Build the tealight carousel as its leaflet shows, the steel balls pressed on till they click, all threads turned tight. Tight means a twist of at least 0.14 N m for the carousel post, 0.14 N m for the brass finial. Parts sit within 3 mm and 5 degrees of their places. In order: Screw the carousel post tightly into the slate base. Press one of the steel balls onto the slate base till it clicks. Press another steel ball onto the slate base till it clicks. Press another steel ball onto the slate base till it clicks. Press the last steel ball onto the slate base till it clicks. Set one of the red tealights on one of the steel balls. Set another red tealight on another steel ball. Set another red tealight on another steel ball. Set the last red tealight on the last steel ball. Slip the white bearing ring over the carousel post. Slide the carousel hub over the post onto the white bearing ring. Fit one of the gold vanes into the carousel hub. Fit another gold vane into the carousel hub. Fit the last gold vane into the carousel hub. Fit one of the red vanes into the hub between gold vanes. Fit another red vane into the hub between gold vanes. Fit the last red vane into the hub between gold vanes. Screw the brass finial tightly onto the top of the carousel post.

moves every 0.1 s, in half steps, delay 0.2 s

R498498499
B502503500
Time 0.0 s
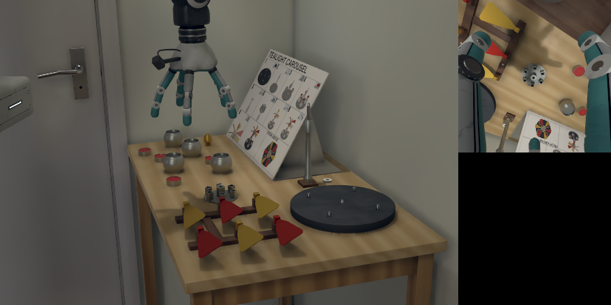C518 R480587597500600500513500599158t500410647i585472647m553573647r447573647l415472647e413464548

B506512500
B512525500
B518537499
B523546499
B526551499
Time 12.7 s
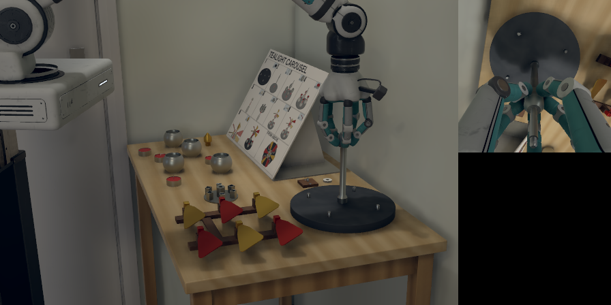C518 R559602583501600500408500539019t500482646i517494646m510513646r489514646l483494646e473484571

R494502498500606500500
R494502498502606501500
R494502498502606501500
R494500498499606502500
R494500498499606502500
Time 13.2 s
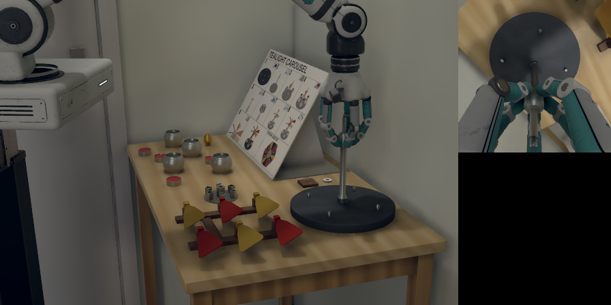C518 R560602583501600500491500600019t500482646i517494646m510514646r489514646l483494646e473484571

R494502498500606500500
R494500498502606501500
R494500498502606501500
R494500498500606500500
R494500498499606502500
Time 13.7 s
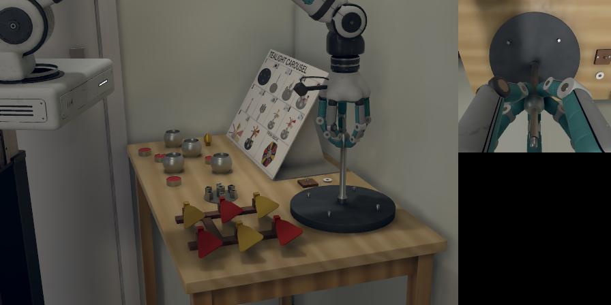C518 R560602583501600500577499563019t500482646i517495646m510514646r489514646l483495646e473484571

R494500498501606503500
R494500498502606501500
R494500498500606500500
R494500498500606500500
R496500499502606501500
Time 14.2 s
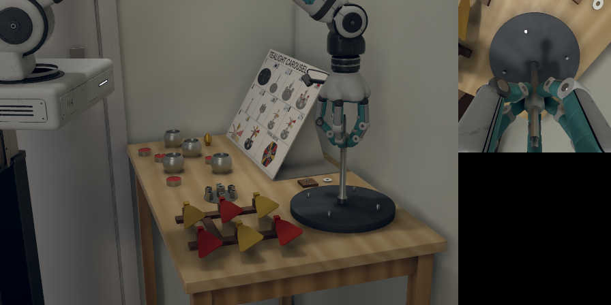C518 R560602583501600500596499471019t500482646i517495646m511514646r490514646l483495646e473484571

R496500499502606501500
R496500499502606501500
R496500499500606500500
R496500499500606500500
R496500499502606501500
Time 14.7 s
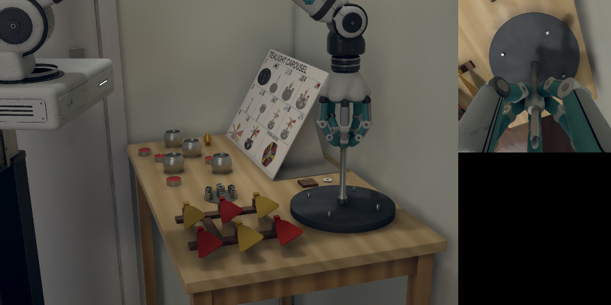C518 R560602583500600500529500404019t500482646i517495646m511514646r490514646l483495646e474485571

R496500499502606501500
R496500499500606500500
R496500499500604500500l515504492
R496500499500604500500
R497500498500598500500
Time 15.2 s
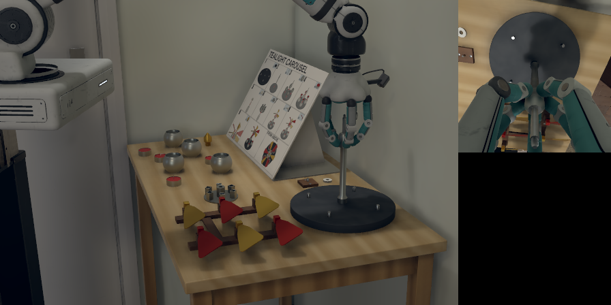C518 R560602583500600500436500423019t500482646i517495646m511514646r490514646l483495646e474485571

R496500499500562500500
hold
R496498499501504498500
hold
hold
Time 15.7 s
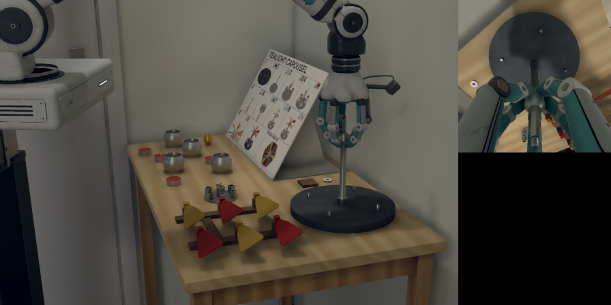C518 R560602583500600500405500469019t500482646i517494646m511514646r490514646l483494646e474485571

R497500498500498500500t500508496i490504495m493491495r505491495l511503494
R497500498500496500500t500503498i496501498m498497498r502497498l504501498
R496500499500494500500t500499500i501500500m501500500r500501500l499500500
R497500501500494500500m501501500r500501500
R498500499500494500500i501500500r500501500l499500500
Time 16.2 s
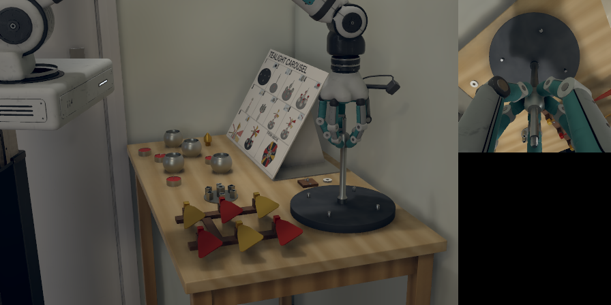C518 R560602583500600500405500468021t500481646i518494646m511514646r489515646l482494646e474485571

R497500498500488500500t500499500m500501500r499501500
R497498498500454500500t500497500i502499500m501502500r498502500l497499500
R497498498500416500500i503499500m502502500r498502500
R498498499500398500500i503499500
R498498499500396500500i501500500m501502500r499502500
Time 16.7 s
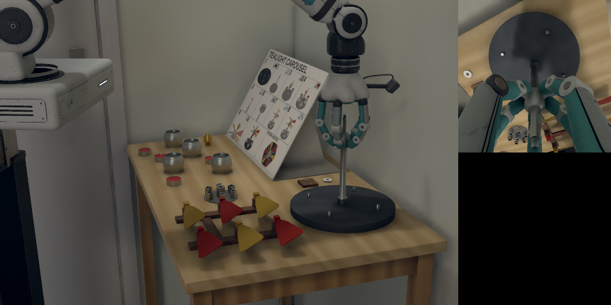C518 R559602583500600500422500437027t500478646i521493646m513517647r488517646l480493646e474485571

R498496499502396501500l499500500
R498496499502394501500l499500500
R498498499500394500500t500499500
R497498498500396500500
R497498498500396500500i501500500
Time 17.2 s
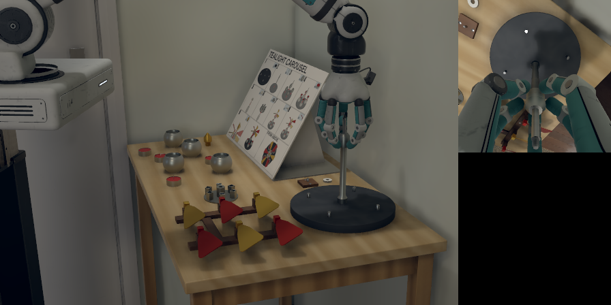C518 R560602584500600500509500400030t500477646i522493646m514518647r487519646l478493646e474485571

R498498499501396498500
R498498499501396498500
R497498498500396500500
R497498498500396500500
R498498499500396500500
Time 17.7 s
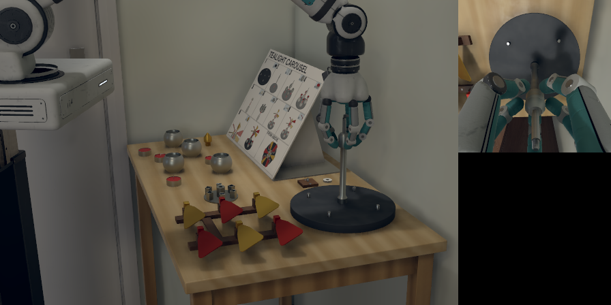C518 R559602583500600500588500452030t500476646i523493646m514519647r487519646l478493646e474485571

R498496499500396500500
R498496499500396500500
R497498498500396500500
R497498498500396500500
R498498499500394500500
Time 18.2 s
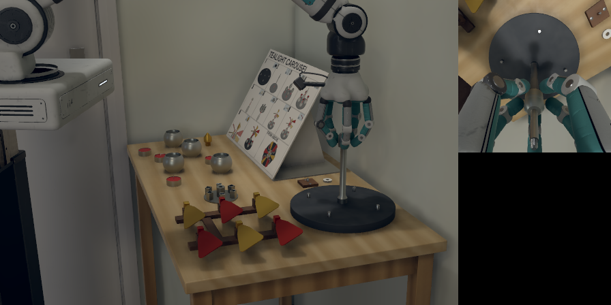C518 R559602584500600500589500546030t500476646i523493647m514519647r487519646l478493646e474485571

R498498499500394500500
R497498498500396500500
R497498498500396500500
R498498499500396500500
R498498499501396498500
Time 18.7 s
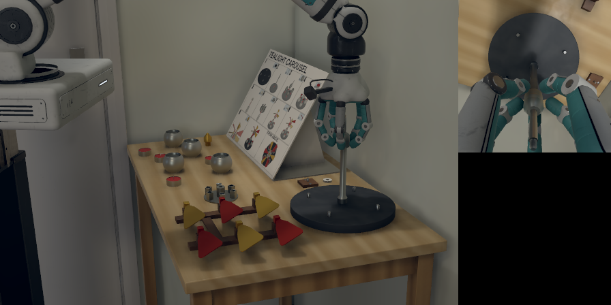C518 R559602583500600500511500599030t500476646i523493647m514519647r487519646l478493646e474485571

R498498499501396498500
R497496498498396499500
R497496498498396499500
R498498499500396500500
R498498499500396500500
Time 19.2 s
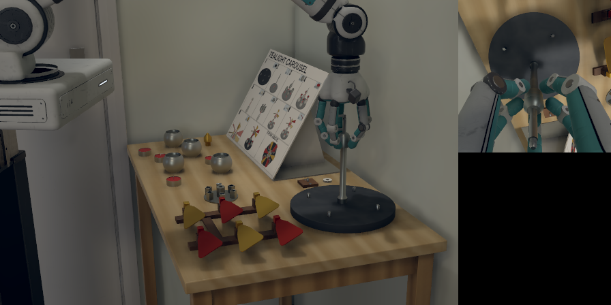C518 R559602583500600500424500565030t500476646i523493647m514519647r487519646l478493646e474485571

R498498499500402500500
R497498498500438500500
hold
hold
hold
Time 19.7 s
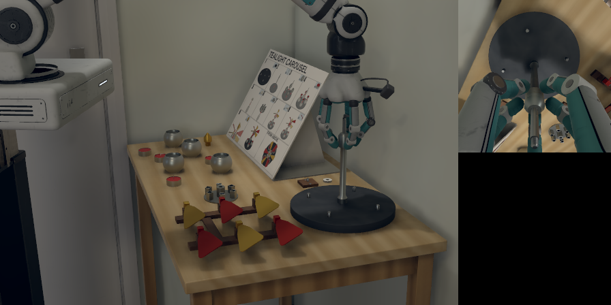C518 R559602583500600499400500504030t500476646i523493647m514519647r487519646l478493646e474485571

Rt500503500i497501500m498497500r502498500l503501500
R498496499500504500500t500505500i495501500m497496500r502496500l504502500
R498496499500506500500m497496500r502496500l505502500
R498498499t500505500i495501500m497496500r503496500l505502500
R497498498501504498500t500499500i499500500m497496500r503496500l505501500
R497498498501506498500t500501499i499500499m499499499r501500499l502500499
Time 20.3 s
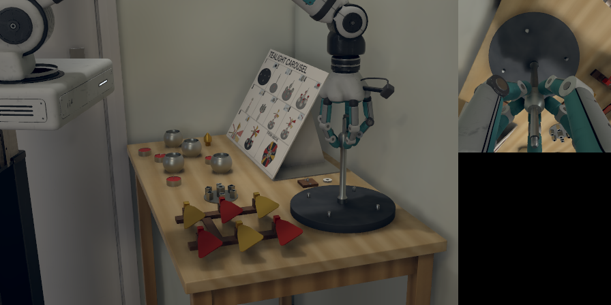C518 R560602583500600499400500506023t500480647i519494647m512516647r488516647l481494647e474485571

R497500498500512500500t500505497i493502496m495494496r503495497l507502496
R498500499500522500500t500511495i487505493m492490493r506491494l512504493
R498498499502554501500t500512494i484506491m490487491r508488492l516505491
R497498498502586501500r508488492
R497498498500602500500
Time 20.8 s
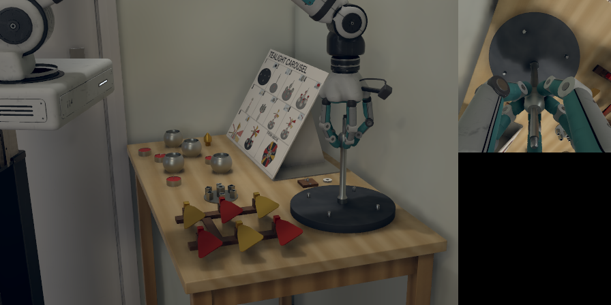C518 R560602583500600500402500522020t500481646i518494646m511514647r490514646l483495647e474485571

R497498498500606500500i486505492
R497498498500606500500l516504491
R497498498500606500500
R497498498500604500500
R497498498500604500500
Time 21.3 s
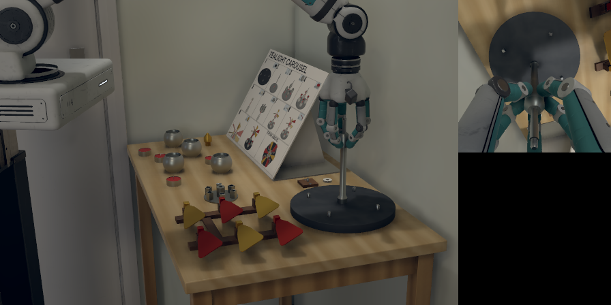C518 R560602583500600500452500588019t500482646i517494646m510514647r490514646l483495647e474485571

R497498498500606500500
R497498498500606500500
R497498498502606501500
R497498498502606501500
R497498498500606500500
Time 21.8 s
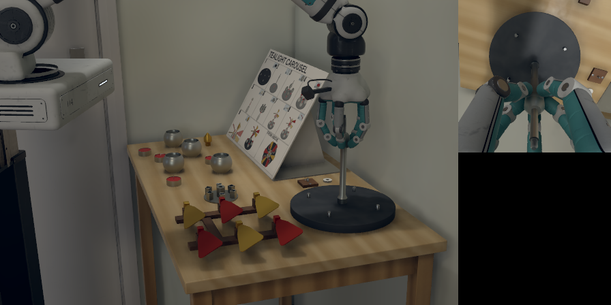C518 R560602583500600500555500583019t500482646i517495646m510514647r490514646l483495647e474485571

R496498499500604500500
R496498499500604500500
R497498498500606500500
R497498498500606500500
R496498499502606501500
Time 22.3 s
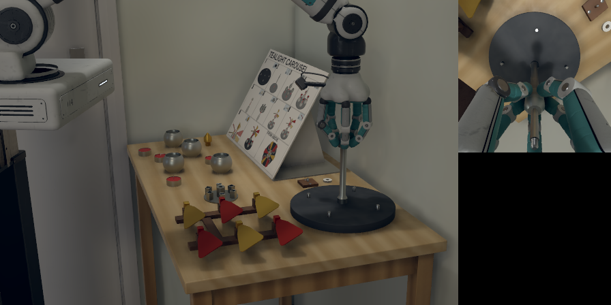C518 R560602583500600500600500500019t500482646i517495646m510514647r490514646l483495646e474485571

R496498499502606501500
R497498498500606500500
R496498499500604500500
R496496499500604500500
R497498498500606500500
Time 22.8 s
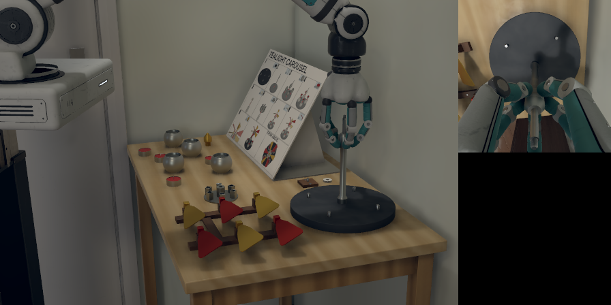C518 R560602583500600500554500416019t500482646i517495646m510514647r490514646l483495646e474485571

R498498499500606500500
R498496499501606498500
R498496499501606498500
R498498499500606500500
R498498499500606500500
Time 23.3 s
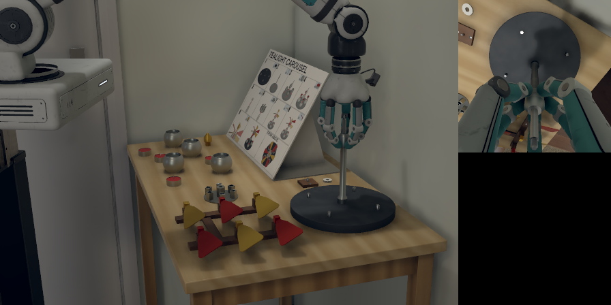C518 R560602583500600500469500405019t500482646i517495646m510514647r490514646l483495646e474485571

R498496499500604500500
R498496499500578500500
R498496499500536500500
hold
hold
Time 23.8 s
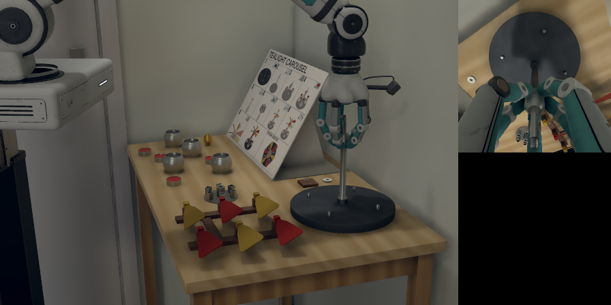C518 R560602583500600500406500466019t500482646i517495646m510514647r490514646l483495646e474485571

R497496498500498500500t500507497i490503495m493491494r505491495l512502494
R497496498500496500500t500502499i497501499m498497499r502497499l504501499
R498498499500494500500t500499500i501500500m500501500r500501500l499500500
R498498499m501501500r500501500
R497498498500496500500t500499499r500501499l499500499
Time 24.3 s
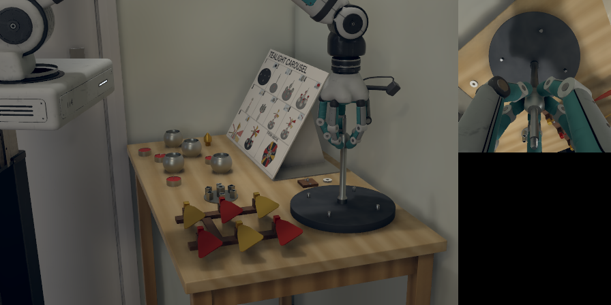C518 R560602583500600500405500468020t500481646i518494646m511514647r489514646l483495647e474485571

R497498498501488498500i501499499m501500499r500501499
R498498499501454498500t500497500i503499500m502502500r498502500l497499500
R498498499500416500500m502502500r498502500l497499500
R497498498500398500500t500498500i502499500
R497498498500396500500m501502500r499502500
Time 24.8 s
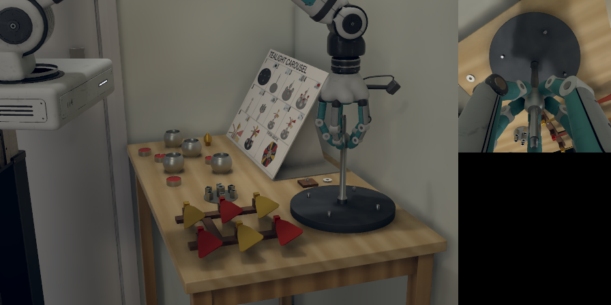C518 R560602583500600500412500453025t500479646i520494646m512516647r488516646l481494647e474485571

R497498498500396500500
R498498499500396500500
R498498499500396500500t500500501
R498496499500396500500
R497498498500396500500
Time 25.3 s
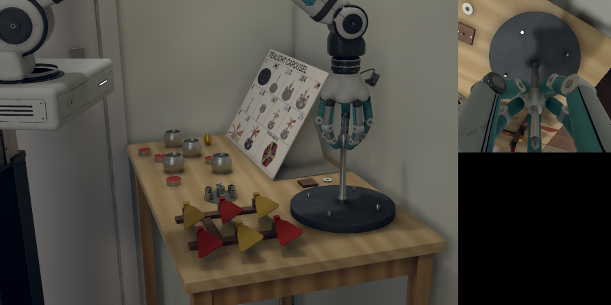C518 R560602583500600500499500400030t500477646i522493646m514519647r486519646l478493647e474485571

R497498498501396498500
R498498499500394500500
R498496499500394500500
R498498499500396500500
R498498496500396500500
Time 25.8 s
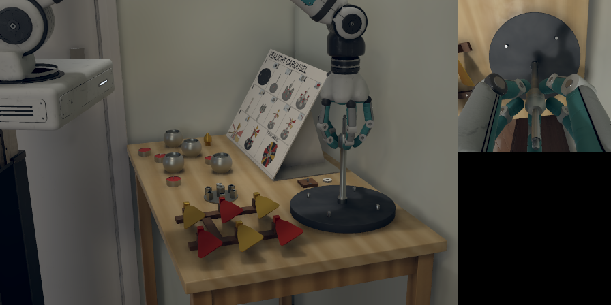C518 R560602583500600500583500444030t500477647i522493646m514519647r486519646l478493647e474485571

R497498498500396500500
R498498499500396500500
R498496499500396500500
R498498499500396500500
R497498498500396500500
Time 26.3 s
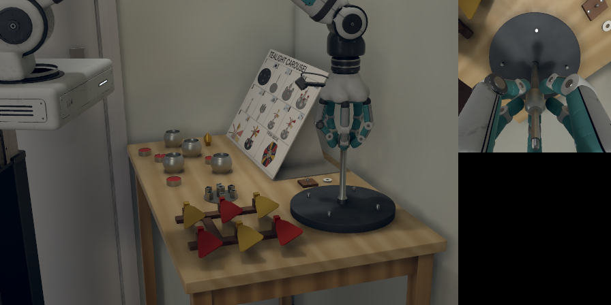C518 R560602583500600500596500528030t500477647i522493646m514519647r486519646l478493647e474485571

R497498498500396500500
R497496498500396500500
R498498499500396500500
R498498499500396500500
R498498499500394500500
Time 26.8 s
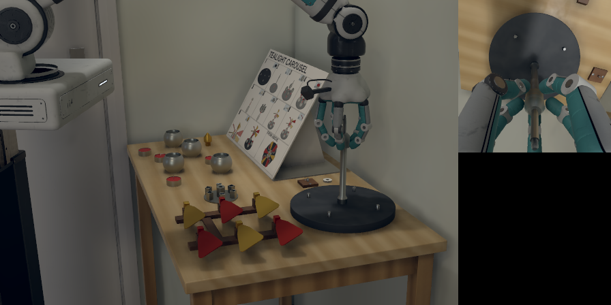C518 R560602583500600500531500595030t500477647i522493646m514519647r486519646l478493647e474485571

R498498499500394500500
R497498498501396498500
R497498498501396498500
R497496498500396500500
R498496499500396500500
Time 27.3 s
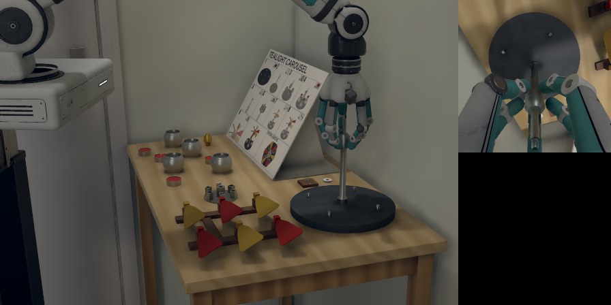C518 R560602583500600500430500572030t500477647i522493646m514519647r486519646l478493647e474485571

R498498499500402500500
R498498499500440500500
R497498498501478498500
R497498498
hold
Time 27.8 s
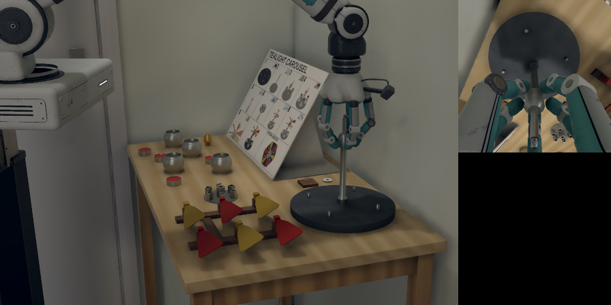C518 R560602583500600500400500505030t500477647i522493646m514519647r486519646l478493647e474485571

R498498499500502500500t500502500i499500501m499498500r501499501l502500500
Rt500506500i496501501m497495500r502497501l505501500
R498498499500504500500r503496500
R497496498500506500500t500506500i495502500m496495500r504495500l505502500
R497498498500506500500t500500499i494502499m499499499r504495499
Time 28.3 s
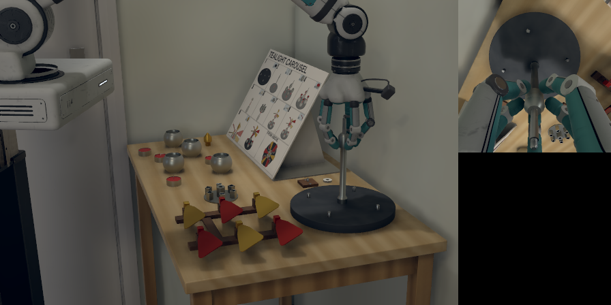C518 R560602583500600500400500504025t500480647i520493647m512516647r487517647l481494647e474485571

R497498498500504500500t500502499i498501499m498498499r501498499l502501499
R497498498500506500500t500507497i493502496m495493496r504494496l508502496
R497498498500510500500t500512495i488504493m491489493r507490493l513504493
R497498498500522500500t500514493i484506490m489486490r510486490l517505490
R497498498500554500500i485505491
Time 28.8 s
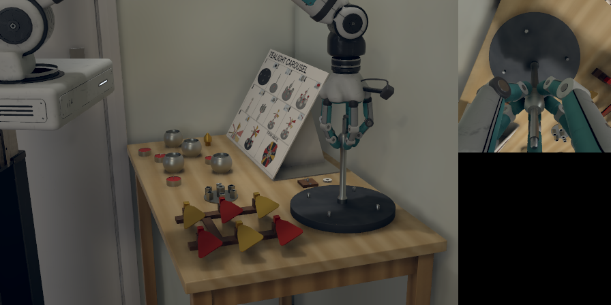C518 R560602583500600500401500510021t500482647i517494647m511514647r489515647l482494647e474485571

R497496498500586500500m490487491r509487491
R497496498500602500500
R498496499500606500500i486505492
R498496499500606500500
R498496499500606500500
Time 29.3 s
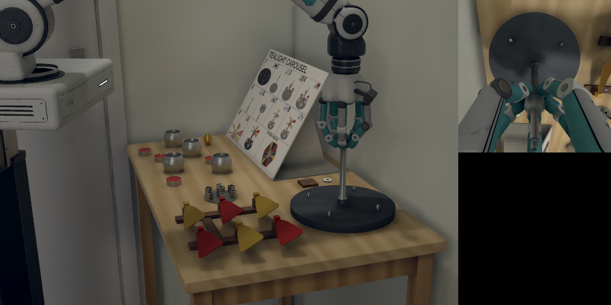C518 R560603583500600500429500570019t500482647i517494646m511514647r489515647l483495647e474485571

R497496498500606500500
R497496498500606500500
R498496499500604500500
R498496499500604500500
R497496498500606500500
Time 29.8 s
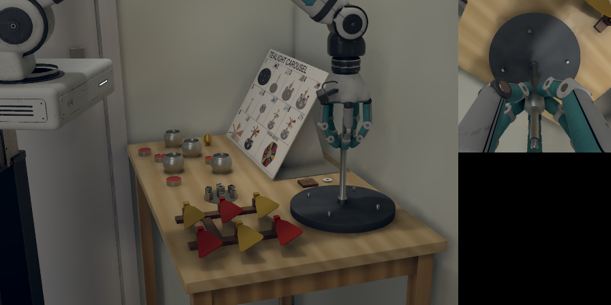C518 R560603583500600500519500598019t500483647i517495646m511514647r489515647l483495647e474485571

R497496498500606500500
R498496499501606498500
R498496499501606498500
R497496498500606500500
R497496498500606500500
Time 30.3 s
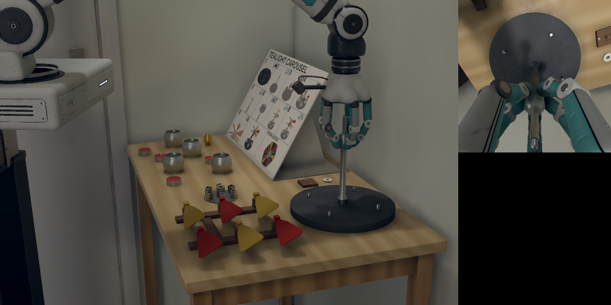C518 R560603583500600500588500547019t500483647i517495646m511514647r490515647l483495647e474485571

R498496499500604500500
R497496498500604500500
R497496498501606498500
R497496498501606498500
R497496498500606500500
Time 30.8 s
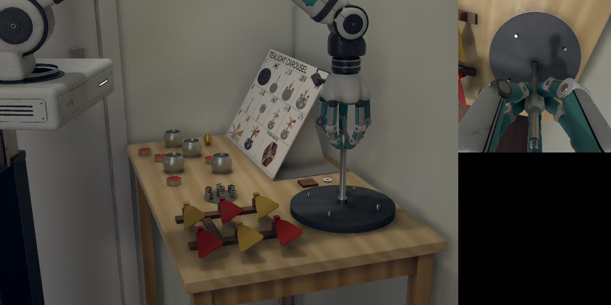C518 R560603583500600500583500444019t500483647i517495646m511514647r490515647l483495647e474485571

R497496498500606500500
R497496498500606500500
R497496498500604500500
R497496498500604500500
R497496498500606500500
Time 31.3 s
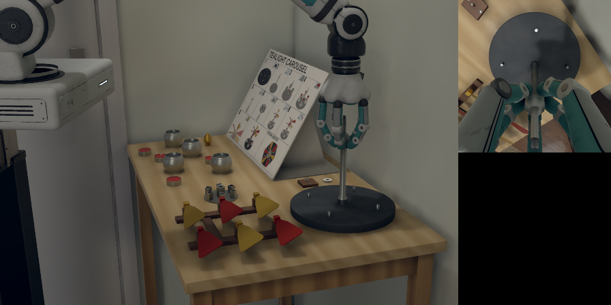C518 R560603583500600500498500400019t500483647i517494646m511514647r490515647l483495647e474485571

R497496498500606500500r508486491l516503491
R497496498500606500500
R497496498500606500500
R496496499500578500500
R496496499500534500500
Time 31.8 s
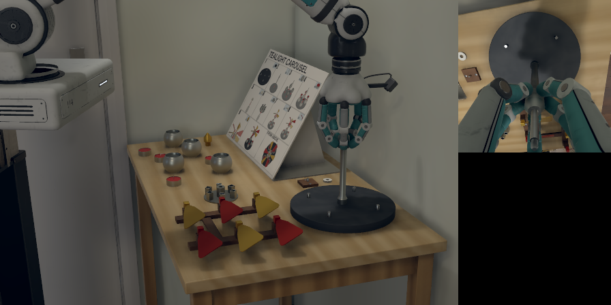C518 R560603583500600500415500447019t500482647i517494646m511514647r489514646l483494647e474485571

R497496498500508500500
hold
Ri487504493m491488492r508487492l515504491
R496496499500498500500t500506497i494502497m496494496r504494496l508502496
R496496499500496500500t500499500i499500500m500499500r501500500l501500500
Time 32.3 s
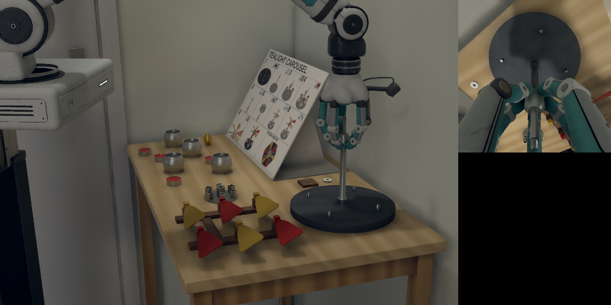C518 R560603583500600500405500470019t500482647i517494646m511514647r489514646l483494647e474485571

R497496498500494500500i501500500m500501500r500501500l499500500
Rm500501500r500501500
R498498499500496500500t500500499i501500499m500501499r499501499l499500499
R498498499500494500500t500499499i501500499m501501499r499501499l499500499
R497498501500468500500t500495499i505498499m503504499r497504499l496499499
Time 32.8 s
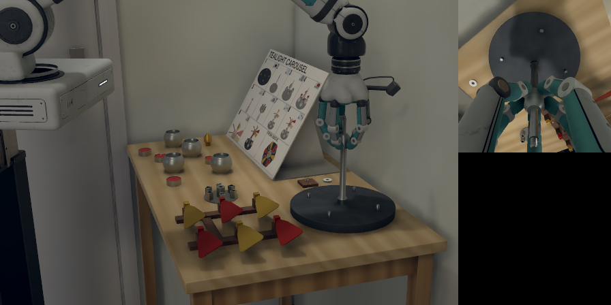C518 R560603583500600500406500467023t500480648i519494647m511516647r488516647l481493647e474485571

R497498498500430500500i504499500r498504500l496499500
R497498498500404500500t500497500m502502501r499502501
R498498499501396498500i500500501m501501501l499500501
R498498499501396498500t500501500
R497498498500396500500
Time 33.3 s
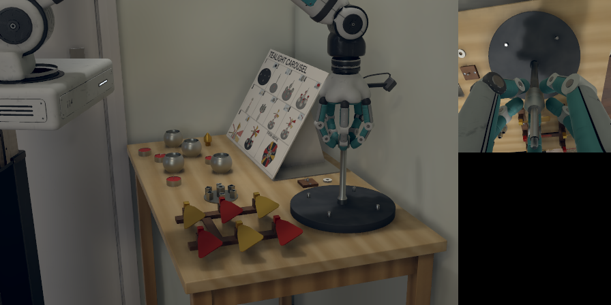C518 R559603583500600500437500422032t500476647i523493646m514519647r486519647l477492647e474485571

R497496498500396500500
R498496499500396500500
R498498499500396500500
R498498499500394500500
R498498499500394500500
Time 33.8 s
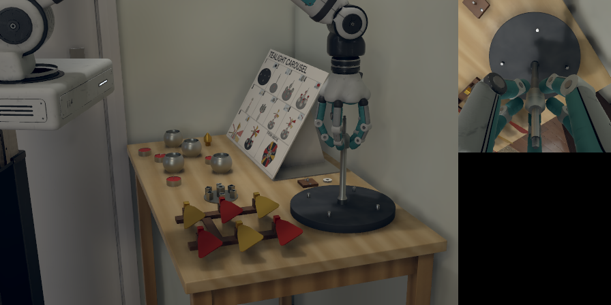C518 R560603583500600500539500408031t500477647i522493647m514519647r486519647l477492647e474485571

R498498499500396500500
R497498498500396500500
R497498498500396500500
R497498498500396500500
R498498499500396500500
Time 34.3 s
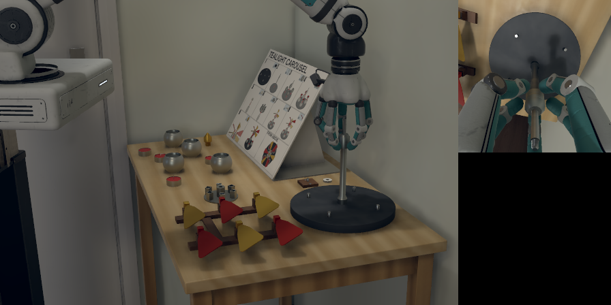C518 R560603583500600500598500481031t500477647i522493647m514519647r486519647l477492647e474485571

R498496499500396500500
R498496499500396500500
R497498498500396500500
R497498498500396500500
R498498499500396500500
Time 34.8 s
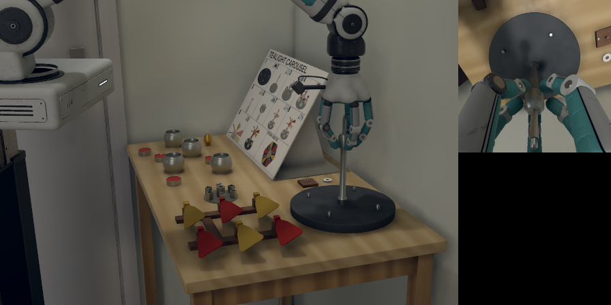C518 R560603583500600500571500571031t500477647i522493647m514519647r486519647l477492647e474485571

R498498499500396500500
R497498498500396500500
R497498498500394500500
R498496499500394500500
R498498499500396500500
